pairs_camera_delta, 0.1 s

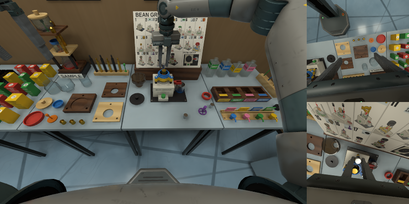R 58 -219 645, 0 62 79, 99 -11 9, 28. L -412 -152 362, 0 62 79, -100 1 -1, 128. Base. Camera 545, 0 -61 -79

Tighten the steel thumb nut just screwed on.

R: position x=+0 y=+0 z=+0 rotation rx=+0.5 ry=-24.2 rz=-31.2 | base forward=+0 left=+0 turn_left=+0.0
